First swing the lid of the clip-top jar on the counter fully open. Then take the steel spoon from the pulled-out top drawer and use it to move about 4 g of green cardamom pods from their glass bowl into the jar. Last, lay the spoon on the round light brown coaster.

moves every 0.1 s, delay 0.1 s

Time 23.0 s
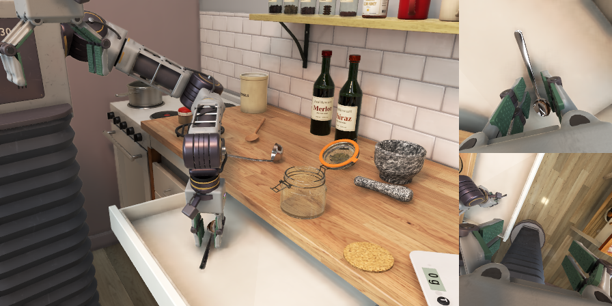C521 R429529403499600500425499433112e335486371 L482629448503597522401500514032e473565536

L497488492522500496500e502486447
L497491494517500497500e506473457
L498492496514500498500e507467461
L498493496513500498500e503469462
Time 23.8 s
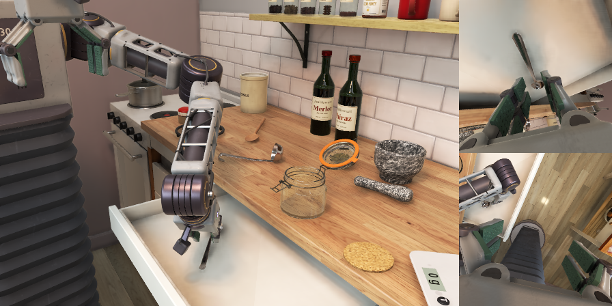C521 R429529403499600500425499433112e335487371 L481623443510571570401500515032e475546498

L499494498511500498500e485485466
L499496500508500498500e487492475
L499497500e491496484
Le495499492
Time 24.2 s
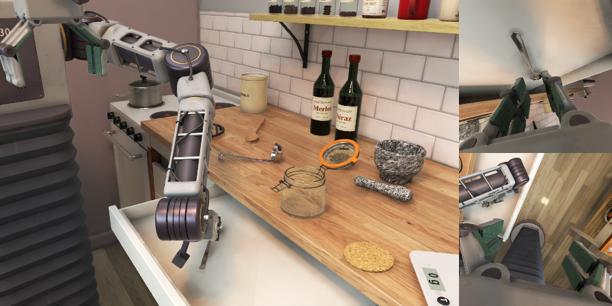C521 R429529402499600500425499433112e335486371 L481621441512557581401501514032e470539484

hold
hold
L499502503
L500506505500501500500e498503498
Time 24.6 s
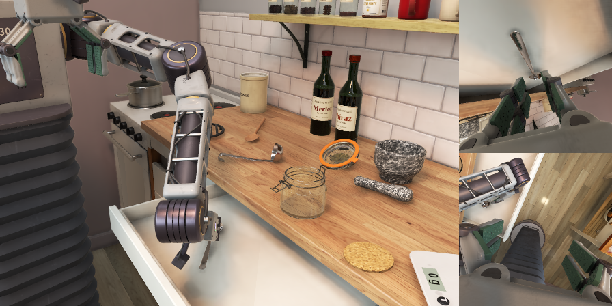C521 R429529403499600500425499433112e335486371 L481621441512557581401500515032e469538483

L500512507e496501495
L500516508500501500500e495503494
L500514507e496508497
L500511505e496508498
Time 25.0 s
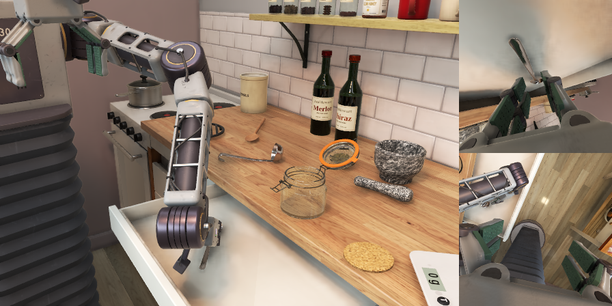C521 R429529402499600500425499433112e335486371 L482626444513557581401500516032e469538482

L499506503e497507499
L499502502e497505498
hold
L499499501
